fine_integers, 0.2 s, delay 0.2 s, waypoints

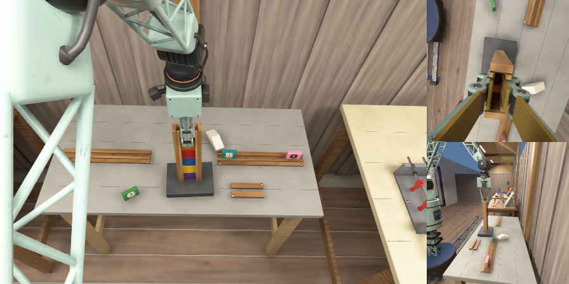R 755 -161 281, 0 0 -100, 100 4 0, 13. Base. Camera 232 -202 1017, 57 -4 -82, -2 -100 4
75502,-16080,28129,-21796,-22610,54,1267,0,0,0

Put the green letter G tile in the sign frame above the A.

75500,-16079,27892,-21754,-22662,-12,4409,-1,-3,2
